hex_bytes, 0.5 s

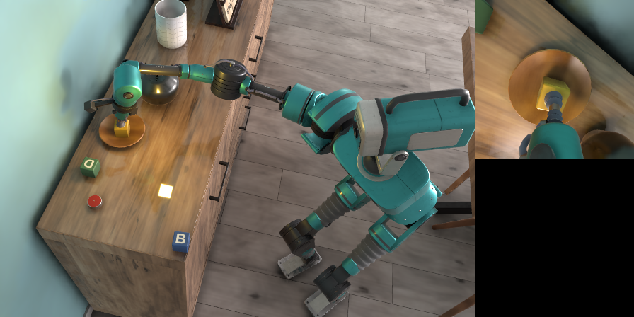R -263 1035 795, -26 96 3, -57 -18 80, 40. Camera 1898, 7 83 56, 100 -8 0

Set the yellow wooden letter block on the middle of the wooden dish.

81A62662F87B8468CB000
